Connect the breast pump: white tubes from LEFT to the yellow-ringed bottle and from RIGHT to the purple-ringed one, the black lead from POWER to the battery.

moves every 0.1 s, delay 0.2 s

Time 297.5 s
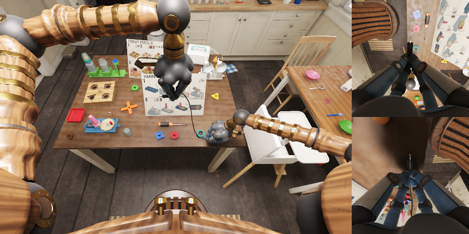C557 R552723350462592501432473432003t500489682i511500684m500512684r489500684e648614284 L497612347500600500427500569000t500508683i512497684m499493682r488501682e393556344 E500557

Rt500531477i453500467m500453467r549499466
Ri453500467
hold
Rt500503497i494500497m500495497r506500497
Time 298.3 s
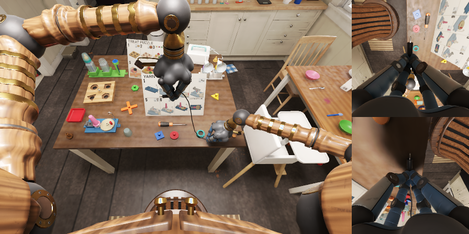C557 R552723350462592501432473432000t500491681i508499683m500510683r490500684e648614284 L497612347500600500427500569000t500508683i512497684m499493682r488501682e393556344 E500557

Rt500483500i519500500m500516498r480499500
Ri514500500m500512499r487500499
Rm500505499
Rt500499500i501500499
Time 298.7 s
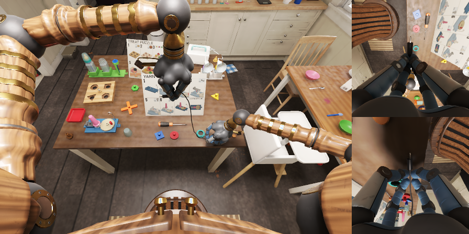C557 R552723350462592501432473432022t500479678i519500679m500521680r480500680e648614284 L497612347500600500427500569000t500508683i512497684m499493682r488501682e393556344 E500557

hold
hold
hold
R499497499
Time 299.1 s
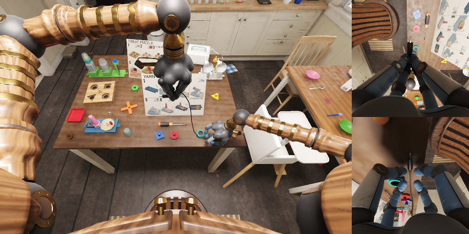C557 R552723350462592501432473432032t500474679i526500679m500525679r475500679e648614284 L497612347500600500427500569000t500508683i512497684m499493682r488501682e393556344 E500557

R499494499
R499493499
R499494499
R499496499
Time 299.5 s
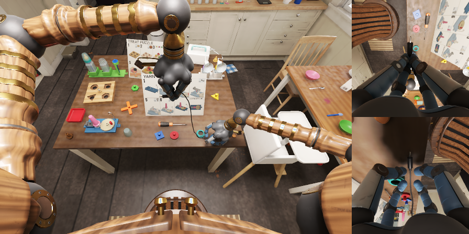C557 R552722350462592501432473432032t500474679i526500679m500525679r475500679e649614284 L497612347500600500427500569000t500508683i512497684m499493682r488501682e393556344 E500557

hold
hold
R498499499500500498500
R497499499500500496500
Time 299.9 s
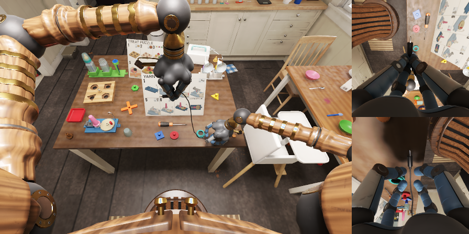C557 R552721350462592501432473432032t500474679i526500679m500525679r475500679e649613284 L497612347500600500427500569000t500508683i512497684m499493682r488501682e393556344 E500557

R496499499500499493500
R495500499500499489500
R493500499500499487500
R493500499500499487500
